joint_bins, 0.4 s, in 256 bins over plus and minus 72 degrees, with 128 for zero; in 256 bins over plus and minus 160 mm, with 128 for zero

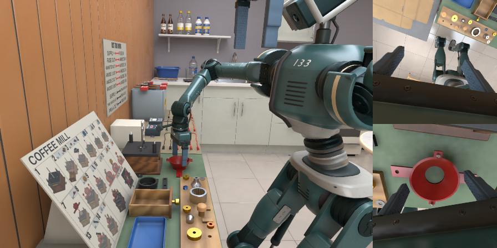R joints 92 60 -122 112 -101 62 42, 390 -290 805, 0 0 -100, 20 -98 0, 105. L joints 145 53 -104 100 -51 113 -128, 350 261 1248, 0 0 -100, 0 -100 0, 110. Torso joints 387. Base. Camera 533 688 1224, -16 -95 -26, -99 16 3

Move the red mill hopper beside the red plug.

126 127 128 127 127 126 128 242 128 128 128 128 128 128 128 255 128 128 128 128
